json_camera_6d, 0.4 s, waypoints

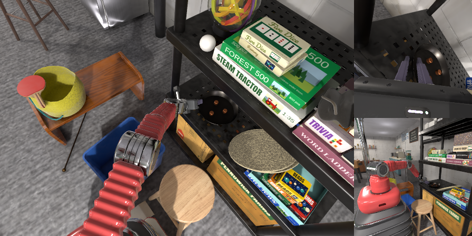R 119 -94 1175, 54 -18 83, 84 2 -54, 25. Camera 1567, 6 -49 -87
{"arm": {"position": [0.119, -0.094, 1.175], "rotation": [-0.082, -0.984, -0.157, 0.840, 0.017, -0.542], "gripper": 0.025}}

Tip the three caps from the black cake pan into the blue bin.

{"arm": {"position": [0.123, -0.096, 1.182], "rotation": [-0.084, -0.983, -0.161, 0.841, 0.017, -0.541], "gripper": 0.025}}
